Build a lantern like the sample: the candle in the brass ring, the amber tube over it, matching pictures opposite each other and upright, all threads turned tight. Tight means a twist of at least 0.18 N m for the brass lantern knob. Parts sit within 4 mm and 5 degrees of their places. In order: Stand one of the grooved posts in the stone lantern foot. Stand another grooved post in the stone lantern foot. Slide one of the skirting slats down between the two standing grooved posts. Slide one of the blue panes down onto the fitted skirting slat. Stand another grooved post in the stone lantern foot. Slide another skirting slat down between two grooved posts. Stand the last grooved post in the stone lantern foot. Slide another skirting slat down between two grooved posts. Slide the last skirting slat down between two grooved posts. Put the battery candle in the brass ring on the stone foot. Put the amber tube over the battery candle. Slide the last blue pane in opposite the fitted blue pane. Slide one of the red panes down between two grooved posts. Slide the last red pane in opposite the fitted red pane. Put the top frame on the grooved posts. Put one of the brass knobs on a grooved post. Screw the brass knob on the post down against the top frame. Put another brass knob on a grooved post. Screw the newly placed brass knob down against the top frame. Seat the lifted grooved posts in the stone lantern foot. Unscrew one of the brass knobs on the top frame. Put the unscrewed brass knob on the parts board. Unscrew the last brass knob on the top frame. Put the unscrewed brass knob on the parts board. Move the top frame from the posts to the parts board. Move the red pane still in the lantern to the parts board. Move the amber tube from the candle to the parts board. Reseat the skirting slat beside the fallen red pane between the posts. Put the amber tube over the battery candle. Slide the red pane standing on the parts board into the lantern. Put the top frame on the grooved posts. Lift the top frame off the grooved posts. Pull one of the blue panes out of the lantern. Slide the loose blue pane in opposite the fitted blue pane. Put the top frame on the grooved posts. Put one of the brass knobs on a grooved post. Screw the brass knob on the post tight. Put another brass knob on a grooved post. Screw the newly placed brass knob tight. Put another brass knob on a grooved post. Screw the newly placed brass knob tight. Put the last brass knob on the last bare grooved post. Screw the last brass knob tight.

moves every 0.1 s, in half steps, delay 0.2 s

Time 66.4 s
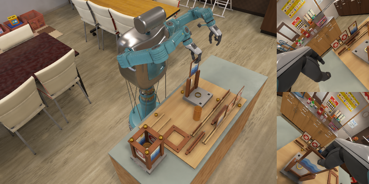C547 R577737535503600497569496428000t515539624i520553625m504554625e512687497 L622738584499600500428499569020t515478624i515429625m506457574e600719668

hold
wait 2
R503500499501496498500
R503500499501494498500
R503502499499494497500
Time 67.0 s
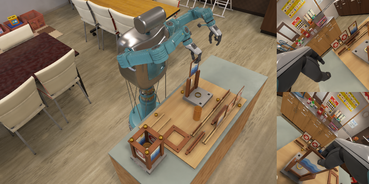C547 R577737535503600497569496428000t515539624i520553625m504554625e512687497 L622738584499600500428499569020t515478624i515429625m506457574e600719668

R501504498
R500504500500500500500
hold
hold
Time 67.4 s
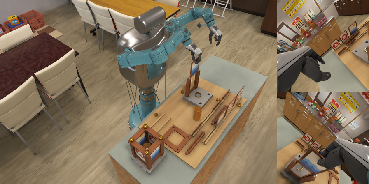C547 R578737534504600497572495431000t515539624i520553625m504554625e512688496 L622738584499600500428499569020t515478624i515429625m506457574e600719668

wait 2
R499498502
R499496504m500495498
R499500502
R500504500
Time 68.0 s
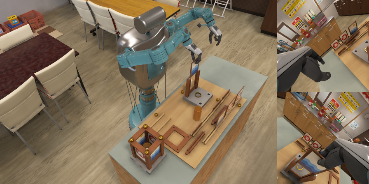C547 R578737535504600497572495430000t515539624i520553625m504554625e512688496 L622738584499600500428499569020t515478624i515429625m506457574e600719668

hold
hold
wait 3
R498496499
R497494497
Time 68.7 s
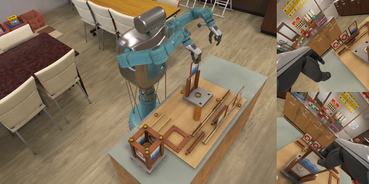C547 R578738535504600497572495430000t515539624i520553625m503554625e512688496 L622738584499600500428499569020t515478624i515429625m506457574e600719668

R499498497
R500504500
hold
hold
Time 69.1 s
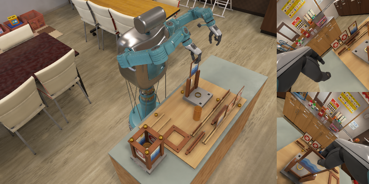C547 R577737534504600497572495430000t515539624i520553625m503554625e512688495 L622738584499600500428499569020t515478624i515429625m506457574e600719668

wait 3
R500502500
R501504498
R501508498
R500510500
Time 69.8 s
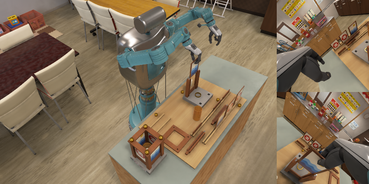C547 R577738535504600497572495430000t515539624i520553625m503554625e512688495 L622738584499600500428499569020t515478624i515429625m506457574e600719668

hold
R500502500
hold
hold
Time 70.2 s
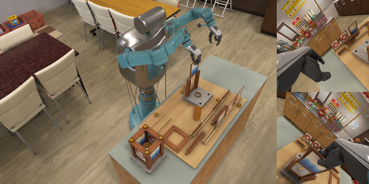C547 R577739534504600497572495430000t515539624i520553625m503554625e512689495 L622738584499600500428499569020t515478624i515429625m506457574e600719668

hold
R500530500
R500560500
R500578500
R502580501e520562488
R502582501e522584487 Le501500498
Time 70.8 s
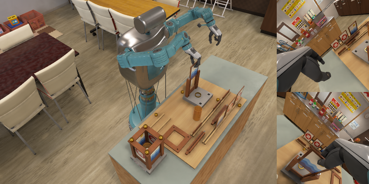C547 R577748534504600497572495430000t515539624i520553625m503554625e513692494 L622738584499600500428499569020t515478624i515429625m506457574e600719668

R500582500e519582490
R500570500e511564494
R499554502e508558497
R499542502e505556498
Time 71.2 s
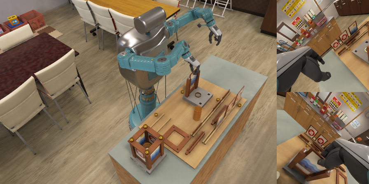C547 R577765534504600497572495430000t515539624i520553625m503554625e518707492 L622738584499600500428499569020t515478624i515429625m506457574e600719668

R500536500e503552497
R501520498t502518493e501532498
hold
hold
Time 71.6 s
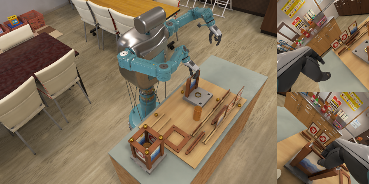C547 R578774535504600497572495430000t515539624i520553625m503554625e519719492 L622738584499600500428499569020t515478624i515429625m506457574e600719668

hold
Rt501513496i500490496m501497499
Rt500505499i500496499m500499500
Rt500499500i500501500m500501500
Rt500499500i500501500
Rt500498500i500502500m500502500
Rt500498500i500502500m500503500
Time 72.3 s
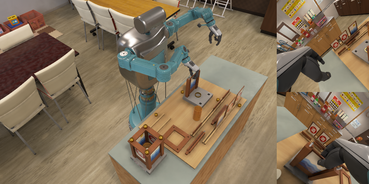C547 R578774535504600497572495430002t514538625i520554626m504555625e519720491 L622738584499600500428499569020t515478624i515429625m506457574e600719668

Rt501495500i500507500m500506500
Rt501493500i500509500m500508500
Rt501495500i501507500
hold
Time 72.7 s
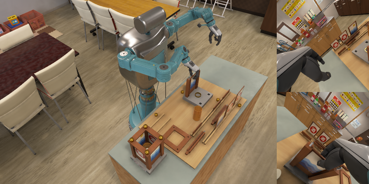C547 R577774535504600497572495430008t514535625i520557626m504558625e519720491 L622738584499600500428499569020t515478624i515429625m506457574e600719668

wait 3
Rm501500500
hold
hold
R498468499
R490438492
